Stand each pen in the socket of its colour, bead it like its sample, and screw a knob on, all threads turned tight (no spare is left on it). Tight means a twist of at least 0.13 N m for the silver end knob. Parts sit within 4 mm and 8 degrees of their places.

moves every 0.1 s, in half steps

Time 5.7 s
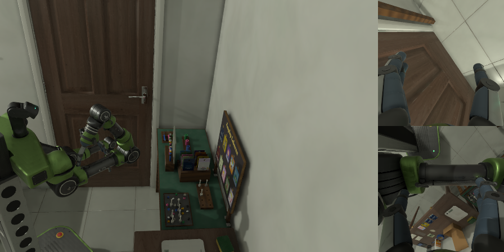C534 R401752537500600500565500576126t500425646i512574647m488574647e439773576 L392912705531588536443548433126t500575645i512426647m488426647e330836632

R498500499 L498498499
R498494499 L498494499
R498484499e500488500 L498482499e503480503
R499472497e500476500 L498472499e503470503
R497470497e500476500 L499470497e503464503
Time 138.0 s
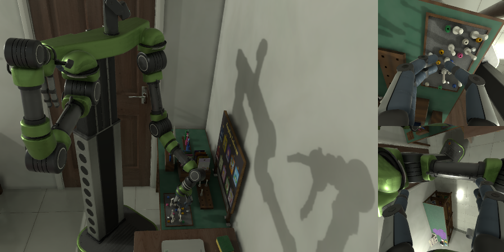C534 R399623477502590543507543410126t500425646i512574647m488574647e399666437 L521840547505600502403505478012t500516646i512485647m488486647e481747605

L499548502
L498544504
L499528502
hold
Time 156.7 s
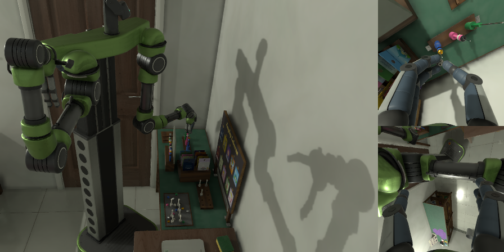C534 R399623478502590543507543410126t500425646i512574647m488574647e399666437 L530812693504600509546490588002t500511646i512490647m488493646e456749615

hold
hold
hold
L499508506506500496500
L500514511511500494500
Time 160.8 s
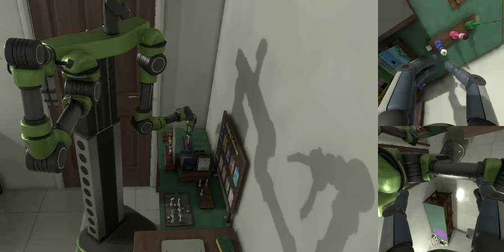C534 R399623478502590543507543410126t500425646i512574647m488574647e399666437 L530811688503599513547487588013t500516645i512486647m488485647e452748613

L495450345485498530500
L487460333485496530500
L477466331484492526500
L466470331483488523500
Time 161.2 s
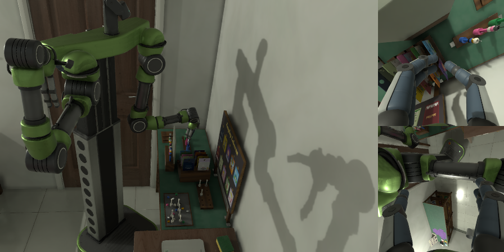C534 R399623477502590543507543410126t500425646i512574647m488574647e399666437 L528804663488599506546501589013t500516645i512486647m488485647e445748616

L457476331483486519500
L448484332483484514500
L440498335484480513500
L437514338485478509500
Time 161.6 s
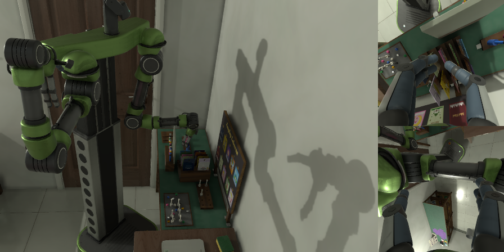C534 R399623477502590543507543410126t500425646i512574647m488574647e399666437 L522800639480598498540510591013t500516645i512486647m488485647e439746622

L436536344491478507500
L441560348495478502500
L451584355502478494500
L460600359508478486500
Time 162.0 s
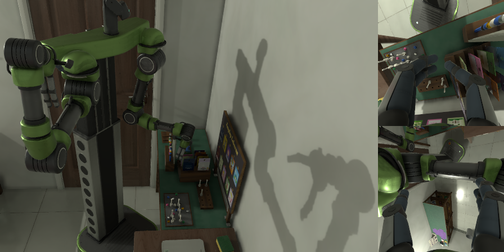C534 R399623477502590543507543410126t500425646i512574647m488574647e399666437 L511808611479597492528514595013t500516645i512486647m488485647e439746633

L462604360511480479500
L459600358511480474500
L449590361512482472500
L441580370509484473500
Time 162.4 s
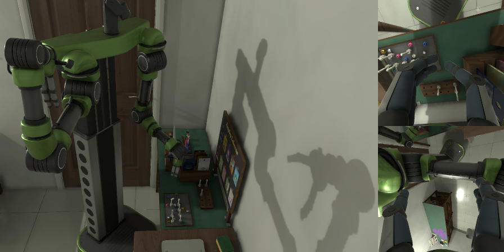C534 R399623477502590543507543410126t500425646i512574647m488574647e399666437 L506823589492600497518504598013t500516645i512486647m488485647e452748636

L450574404506488481500
L466568442
L482550475
L492528492498498499500
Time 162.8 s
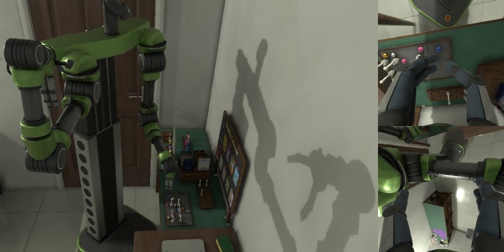C534 R399623477502590543507543410126t500425646i512574647m488574647e399666437 L500834577500600501514499599013t500516645i512486647m488485647e460749631

hold
hold
hold
hold
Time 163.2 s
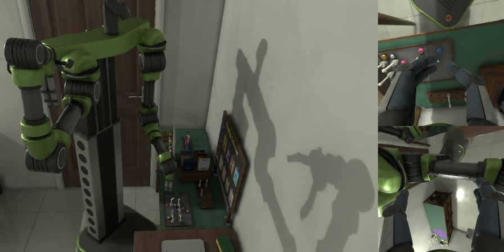C534 R399623478502590543507543410126t500425646i512574647m488574647e399666437 L499835576500600500513500599013t500516645i512486647m488485647e460749631

L499502502500504500500
L501504503500506500500
L501506503500510500500
L501510503500512500500
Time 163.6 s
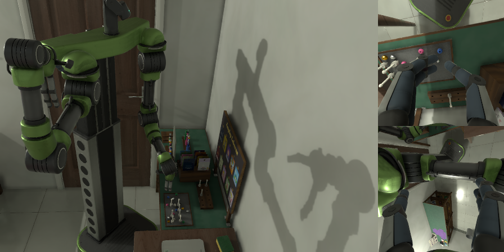C534 R399623477502590543507543410126t500425646i512574647m488574647e399666437 L499836576500600500516500599013t500516645i512486647m488485647e460749631

L501520503500512500500
L499534502500510500500
L499552502
L499566502
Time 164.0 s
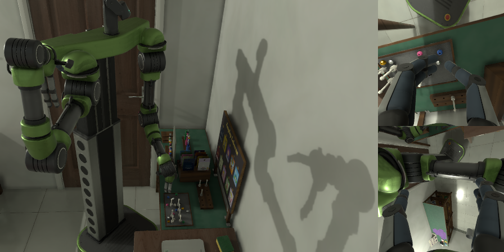C534 R399623477502590543507543410126t500425646i512574647m488574647e399666437 L500841576500600500521500598013t500516645i512486647m488485647e461749629

L499568502
L499564502
L499558502
L501550503
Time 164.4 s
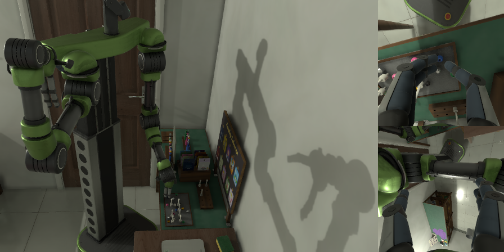C534 R399623477502590543507543410126t500425646i512574647m488574647e399666437 L500851576500600501522499598013t500516645i512486647m488485647e463750624

L501534503
hold
hold
L498502504
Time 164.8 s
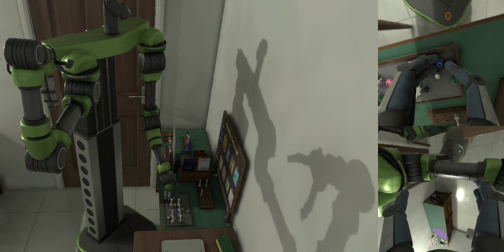C534 R399623477502590543507543410126t500425646i512574647m488574647e399666437 L500855576500600500522500598013t500516645i512486647m488486646e464750622

hold
Li500499500
Lt500497500i500504500m500504500
Lt500496500
Li500505500m500505500
Lt500496500i500505500m500505500
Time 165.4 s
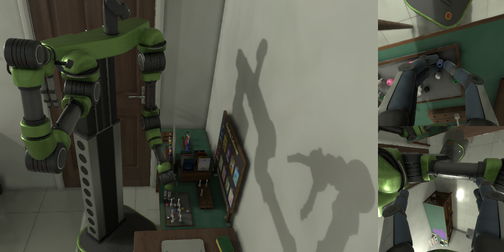C534 R399623477502590543507543410126t500425646i512574647m488574647e399666437 L500855576500600500522500598007t500513645i512488647m488489647e464750622

Lt500496500i500506500m500505500
Lt500501500i500501500m500505500
Lt500499499i500502499m500501499
hold
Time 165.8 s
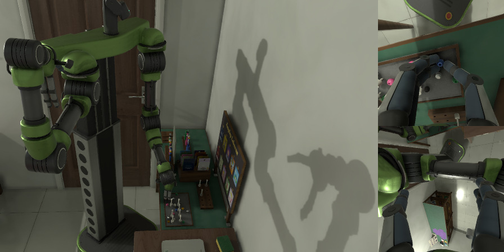C534 R399623477502590543507543410126t500425646i512574647m488574647e399666437 L500855576500600500522500598006t500513645i512488647m488491647e464750622

L499500506
L500482504
L500458504
L499426502
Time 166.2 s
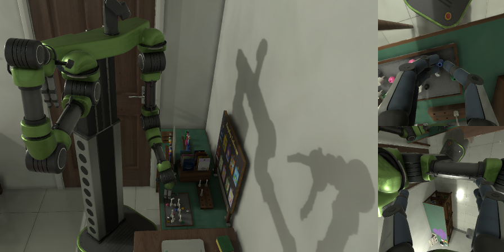C534 R399623477502590543507543410126t500425646i512574647m488574647e399666437 L500852576500600500522500598006t500512645i512488647m488490647e464750624

L498402504
L501386507
L508378517497502501500
L529376545493506506500
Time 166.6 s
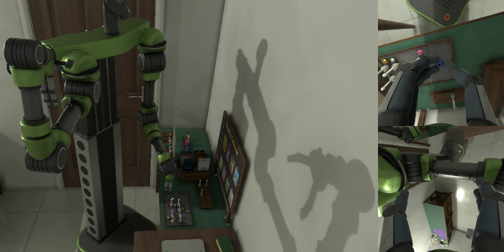C534 R399623477502590543507543410126t500425646i512574647m488574647e399666437 L500835577500600499522501597006t500512645i512488647m488490647e460749631

L547380577490508509500
L557386610491510511500
L558392629493508512500
L549400645498506514500
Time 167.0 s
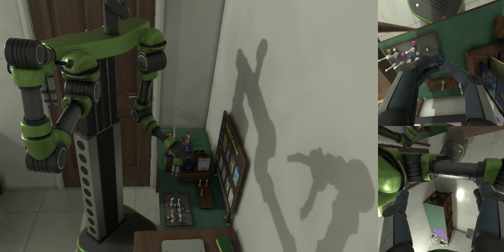C534 R399623478502590543507543410126t500425646i512574647m488574647e399666437 L509817593493600494526508596006t500512645i512488647m488490647e449747639

L540408654503500514500
L535420663505496518500
L530434668505490519500
L532450673505488519500
